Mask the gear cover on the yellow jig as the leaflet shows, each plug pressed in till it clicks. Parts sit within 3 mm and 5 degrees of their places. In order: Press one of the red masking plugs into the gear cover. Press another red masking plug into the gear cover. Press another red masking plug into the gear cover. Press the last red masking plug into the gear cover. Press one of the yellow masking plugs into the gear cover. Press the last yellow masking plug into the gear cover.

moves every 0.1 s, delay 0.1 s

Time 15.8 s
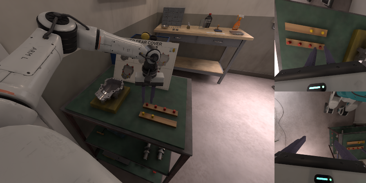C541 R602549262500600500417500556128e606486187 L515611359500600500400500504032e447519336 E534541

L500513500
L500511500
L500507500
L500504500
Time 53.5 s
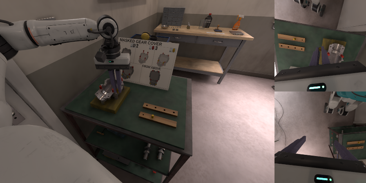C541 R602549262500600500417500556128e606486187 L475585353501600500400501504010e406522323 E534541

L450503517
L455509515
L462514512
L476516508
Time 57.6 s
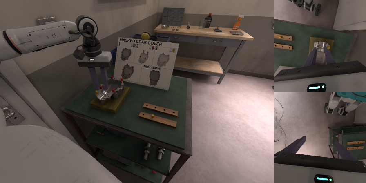C541 R602549262500600500417500556128e606486187 L460586358500600500400500504032e397527318 E534541

L549502484e532482518
L549505483e533482516
L548507483
L547510484
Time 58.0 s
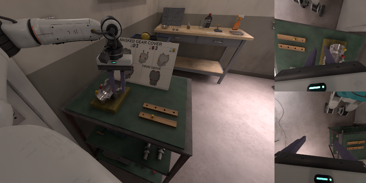C541 R602549262500600500417500556128e606486187 L482587351499600500400499504032e412518326 E534541

L547513485
L547516485
L545520486e542498510
L542524487e541501508
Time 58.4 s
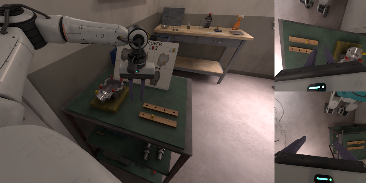C541 R602549262500600500417500556128e606486187 L503592344499600500400499504032e430516332 E534541

L535530489e537506506
L527534491
L516530495
L507521499
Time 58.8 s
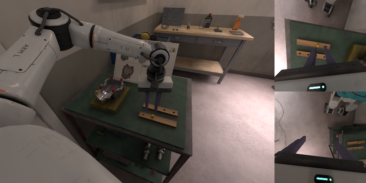C541 R602549262500600500417500556128e606486187 L519605338499600500400499504032e447518335 E534541

L501511501
hold
hold
hold
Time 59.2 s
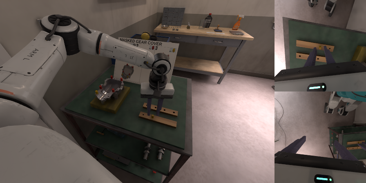C541 R602549262500600500417500556128e606486187 L521611338500600500400500504032e449521336 E534541

L500505500
L500511500
L500513500
L501511500
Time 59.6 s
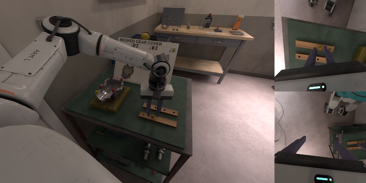C541 R602549262500600500417500556128e606486187 L521613338500600500400500504032e449522336 E534541

L500507500
L500504500
hold
hold
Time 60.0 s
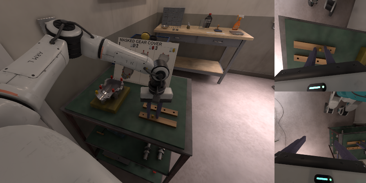C541 R602549262500600500417500556128e606486187 L521617338500600500400500504032e450523337 E534541

L500500500500500500468
hold
hold
hold
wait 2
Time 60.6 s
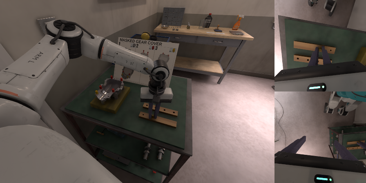C541 R602549262500600500417500556128e606486187 L521617338500600500400500504011e450523337 E534541

hold
hold
L500493500
L500484500
L497473501
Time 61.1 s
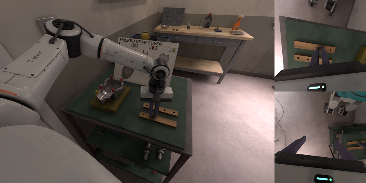C541 R602549262500600500417500556128e606486187 L521615338500600500400500504010e450523336 E534541

L492464502
L483460505
L474461508e472483493
L466466511
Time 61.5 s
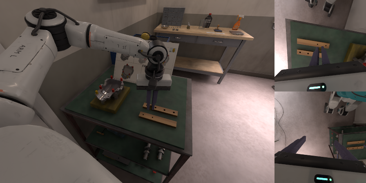C541 R602549262500600500417500556128e606486187 L515599340501600500400501504010e443517335 E534541

L460472513
L456479514
L455484515
L454489515
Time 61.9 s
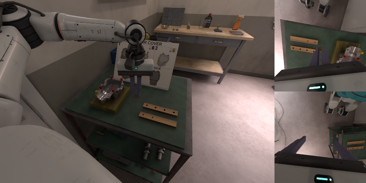C541 R602549262500600500417500556128e606486187 L497587345501600500400501504010e426515331 E534541

L453493515e463508485
L452498516
L453503516
L457510514
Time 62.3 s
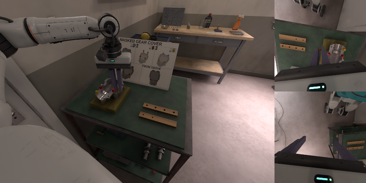C541 R602549262499600500417500556128e606486187 L476585352501600500400501504010e408519324 E534541

L465515511
L479516507
L492513503
L499507501
